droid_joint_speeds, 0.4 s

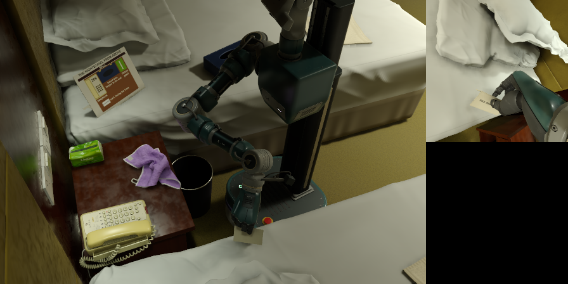R joints 70 -9 -87 97 38 -80 63, 379 305 151, 0 1 -100, 74 67 0, 0, tips 15 37 124, 18 55 126, 6 45 63, -10 41 57, -22 41 51. Torso joints 442. Base. Camera 791 814 1212, -34 -60 -72, -87 49 -1

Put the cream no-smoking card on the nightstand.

[-0.04, 0.38, 0.06, 0.28, -0.15, -0.34, 0.44, 1.00, 0.000, 0.000, 0.000, 0.000, 0.000, 0.000, 0.000, 0.000, 0.000, 0.001, 0.004, -0.002, 0.000, 0.000, 0.000, -0.001, 0.000, 0.000, 0.000]
